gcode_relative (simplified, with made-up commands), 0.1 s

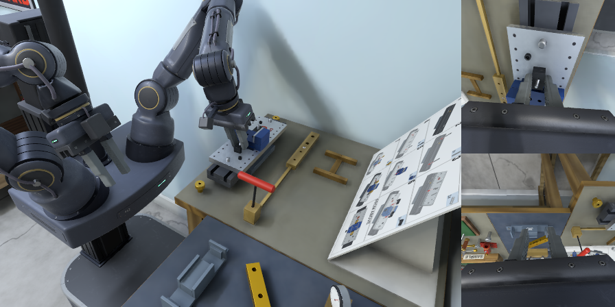R 315 -172 160, 49 5 -87, -11 99 0, 30. L 402 142 83, 18 26 -95, -98 3 -17, 19. Base. Camera 729 -433 547, -42 68 -60, 84 54 2

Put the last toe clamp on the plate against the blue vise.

T2 G91 G1 X-0.7 Y0.7 Z0.0 A0.0 B0.0 C0.0 S0.0
